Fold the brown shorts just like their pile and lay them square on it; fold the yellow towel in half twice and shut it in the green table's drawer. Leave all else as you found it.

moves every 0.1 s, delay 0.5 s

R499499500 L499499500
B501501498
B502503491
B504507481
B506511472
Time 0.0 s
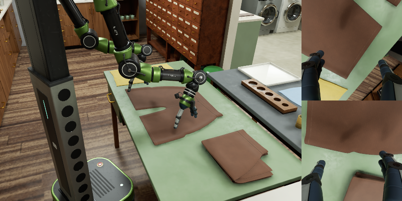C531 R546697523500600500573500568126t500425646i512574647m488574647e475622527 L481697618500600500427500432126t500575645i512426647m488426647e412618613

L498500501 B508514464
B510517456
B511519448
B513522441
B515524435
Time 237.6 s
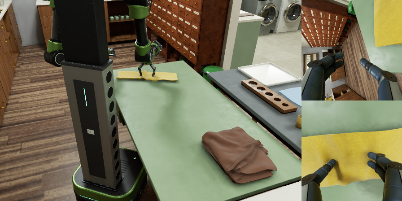C531 R495717704502600500600498492077t500453645i512547646m488546646e491644620 L428685712529547583484588456039t500529646i512472646m488472647e360642606

Rm500492500
R499502498t500500501i500498500m500497500
Rt500492502i500504501m500504501
Rt500488502i500508501m500508501
Rt500488501i500508501m500509501
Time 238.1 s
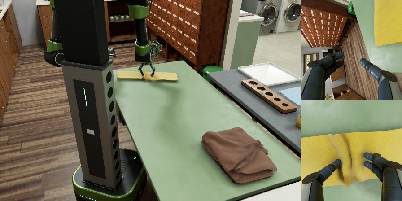C531 R495717704502600500600498492049t500469644i512535646m488535646e491644620 L428685712529547583484588456039t500529646i512472646m488472647e360642606

Rt500489501i500508501m500508501
R500503499t500491501i500506501m500507501
Ri500505501m500506501
Rt500498501i500501501m500502501
Rt500507499i500495500m500495500
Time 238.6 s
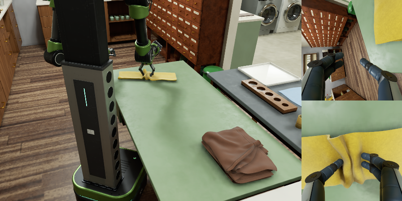C531 R495717704502600500600498492045t500469645i512532646m488531646e491644620 L428685712529547583484588456039t500529646i512472646m488472647e360642606

R500503498t500514498i500490499m500489499
R500502498t500519496i500486498m500485498
Rt500517497i500486498m500486498
R500502498i500489498m500489498
Rt500504500i500494500m500494500
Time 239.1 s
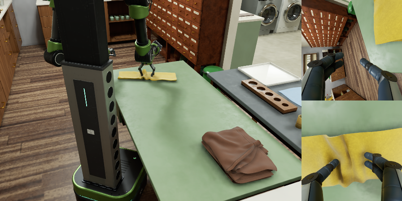C531 R495717704501600500600499492061t500460646i512538647m488538647e491644620 L428685712529547583484588456039t500529646i512472646m488472647e360642606

R499502498t500499501i500499500m500499500
Rt500493503i500504502m500505502
Rt500490503i500507502m500508502
Rt500489503i500507502m500508502
Rt500490501i500507501m500508501
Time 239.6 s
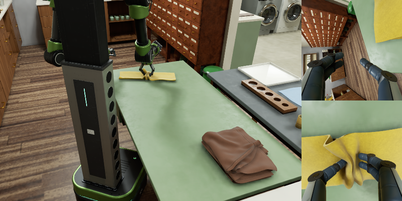C531 R495717704502600500600498492025t500480642i512523645m488522644e491644620 L428685712529547583484588456039t500529646i512472646m488472647e360642606

Rt500492501i500507501m500507501
Rt500493501
Rt500497501i500502501m500503501
Rt500506499i500495499m500496500
Rt500513497i500490498m500491499
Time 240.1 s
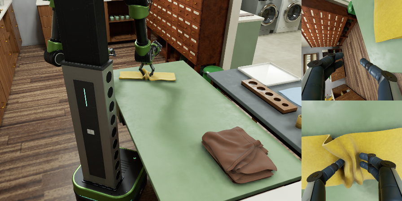C531 R494717704502600500600498492039t500471645i512527646m488528646e491644620 L428685712529547583484588456039t500529646i512472646m488472647e360642606

Rt500518495i500486497m500487497
R500502499t500515496i500488498m500488498
Ri500490498m500491498
R500501499t500505500m500494500
R500502498t500502501i500496500
